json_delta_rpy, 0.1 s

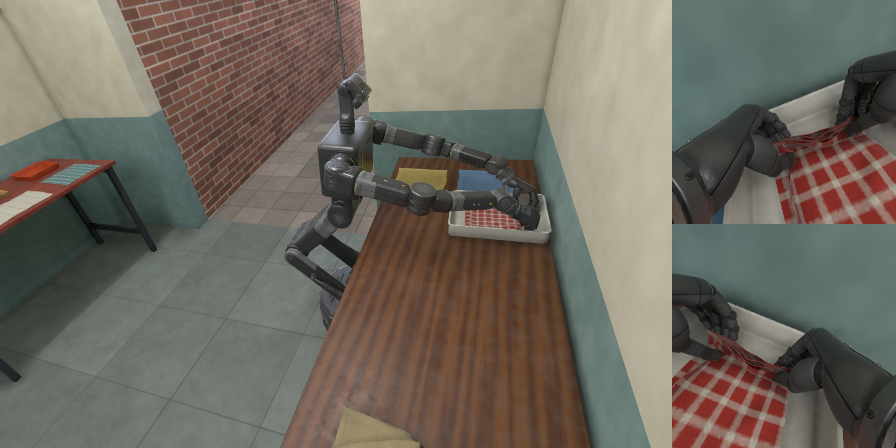R 748 -48 34, 8 38 -92, 100 0 9, 1, tips 15 35 126, 22 51 126, 1 51 127, -12 44 120, -27 49 110. L 750 61 37, 13 -37 -92, -99 0 -15, 24, tips 15 -28 124, 21 -66 125, 4 -66 125, -12 -66 121, -28 -68 109. Base. Camera 499 -1376 986, -32 75 -58, 94 31 -13

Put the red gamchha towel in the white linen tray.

{"right": {"grip": 0.00}, "left": {"position": {"x": -0.6, "y": -0.1, "z": 0.6}, "grip": 0.34, "thumb": {"thumb_x": 0.1, "thumb_y": 1.6, "thumb_z": -0.3}, "index": {"index_x": 0.0, "index_y": -1.6, "index_z": -0.1}, "middle": {"middle_x": 0.0, "middle_y": -1.6, "middle_z": 0.0}, "ring": {"ring_x": 0.0, "ring_y": -1.4, "ring_z": 0.0}, "little": {"little_x": 0.0, "little_y": -1.5, "little_z": 0.0}}}
